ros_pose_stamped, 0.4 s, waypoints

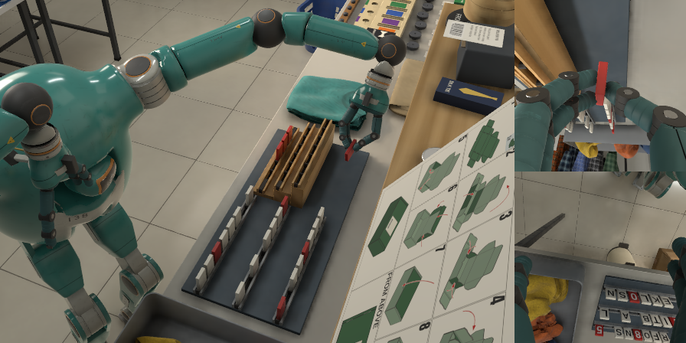R 304 -109 250, -1 0 -100, -59 81 1, 126, tips 0 -75 146, 12 74 147, -12 74 147. L 499 528 125, 6 -51 -86, 98 18 -4, 4, tips 0 11 145, 12 -9 147, -12 -10 147. Camera 992 -318 963, -50 51 -70, 72 70 0
right_pose: {position: {x: 0.3037, y: -0.1090, z: 0.2501}, orientation: {x: 0.308, y: -0.951, z: -0.003, w: 0.003}}
right_gripper: {position: 0.1261}
right_thumb: {thumb_x: 0.0000, thumb_y: -0.0749, thumb_z: 0.1456}
right_index: {index_x: 0.0115, index_y: 0.0736, index_z: 0.1467}
right_middle: {middle_x: -0.0115, middle_y: 0.0736, middle_z: 0.1467}
left_pose: {position: {x: 0.4989, y: 0.5282, z: 0.1252}, orientation: {x: 0.612, y: 0.745, z: -0.182, w: 0.191}}
left_gripper: {position: 0.0035}
left_thumb: {thumb_x: 0.0000, thumb_y: 0.0112, thumb_z: 0.1454}
left_index: {index_x: 0.0115, index_y: -0.0090, index_z: 0.1468}
left_middle: {middle_x: -0.0115, middle_y: -0.0097, middle_z: 0.1466}

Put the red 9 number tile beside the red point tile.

right_pose: {position: {x: 0.3039, y: -0.1090, z: 0.2500}, orientation: {x: 0.308, y: -0.951, z: -0.004, w: 0.003}}
left_pose: {position: {x: 0.4993, y: 0.5304, z: 0.1350}, orientation: {x: 0.613, y: 0.780, z: -0.090, w: 0.089}}
left_gripper: {position: 0.0000}
left_thumb: {thumb_x: 0.0000, thumb_y: 0.0032, thumb_z: 0.1417}
left_index: {index_x: 0.0115, index_y: -0.0024, index_z: 0.1440}
left_middle: {middle_x: -0.0115, middle_y: -0.0034, middle_z: 0.1440}
